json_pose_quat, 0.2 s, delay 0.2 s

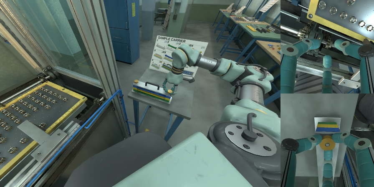R 387 -400 98, 0 0 -100, -18 98 0, 23, tips 0 -19 146, 18 8 146, -15 11 146. L 349 470 225, 0 0 -100, 100 2 0, 32, tips 0 24 147, 21 -12 147, -20 -12 147. Base. Head -27 47. Camera 96 -36 532, 61 -31 -73, -45 -89 0
{"right": {"position": [0.387, -0.400, 0.098], "rotation": [0.000, 0.088, -0.996, -0.001], "gripper": 0.023, "thumb": [0.000, -0.019, 0.146], "index": [0.018, 0.008, 0.146], "middle": [-0.015, 0.011, 0.146]}, "left": {"position": [0.349, 0.470, 0.225], "rotation": [0.001, -0.700, -0.715, 0.002], "gripper": 0.032, "thumb": [0.000, 0.024, 0.147], "index": [0.021, -0.012, 0.147], "middle": [-0.020, -0.012, 0.147]}, "base": [0.000, 0.000, 0.000], "head": [-0.468, 0.821]}

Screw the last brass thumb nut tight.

{"right": {"position": [0.385, -0.399, 0.098], "rotation": [0.001, 0.041, -0.999, -0.001], "gripper": 0.008, "thumb": [0.000, 0.002, 0.135], "index": [-0.012, -0.001, 0.128], "middle": [0.005, -0.010, 0.130]}, "left": {"gripper": 0.031, "middle": [-0.020, -0.011, 0.146]}}
